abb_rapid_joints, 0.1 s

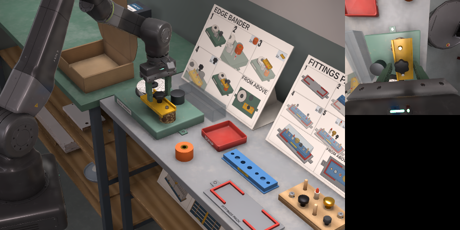R joints -38 48 77 0 55 111, 534 289 106, 0 0 -100, -96 -29 1, 58. Torso joints 478. Base. Camera 149 -1275 1095, 22 80 -55, 96 -28 -2
MoveAbsJ [-38.0,48.3,77.5,0.0,54.5,111.2], vmax, fine, tool0;
g_MoveTo 57.7;
Set_torso [477.8];
Set_base [0.0,0.0,0.0];

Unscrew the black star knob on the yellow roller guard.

MoveAbsJ [-38.0,48.1,77.7,0.2,54.0,111.0], vmax, fine, tool0;
g_MoveTo 29.7;
Set_base [-0.1,0.1,0.0];
